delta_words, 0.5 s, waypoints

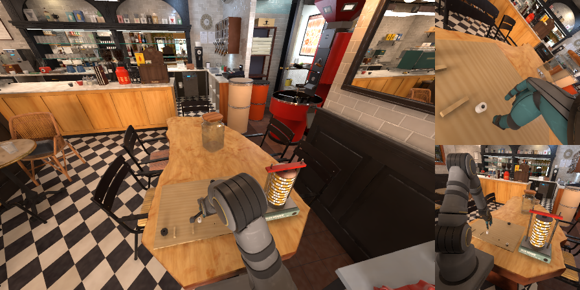R -75 702 438, 0 100 0, -36 0 93, 23, tips 13 14 105, 13 65 106, 6 36 62. Base. Camera 788, 0 56 83, 100 0 0

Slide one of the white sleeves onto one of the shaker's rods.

R left 19 down 33 near 6 tipaway 0 open 1t500500500i500500500m500500500 B500500500
